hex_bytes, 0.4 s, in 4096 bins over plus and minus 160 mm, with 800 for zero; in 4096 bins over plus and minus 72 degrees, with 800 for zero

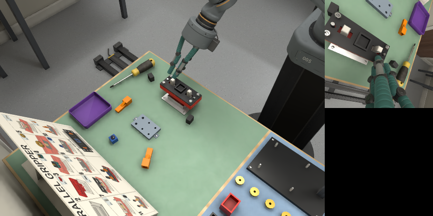R 18 734 664, -48 84 -25, -71 -54 -45, 17. Base. Camera 809, -3 82 57, 100 3 0

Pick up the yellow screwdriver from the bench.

7FD8277C2800800800DA5800800800
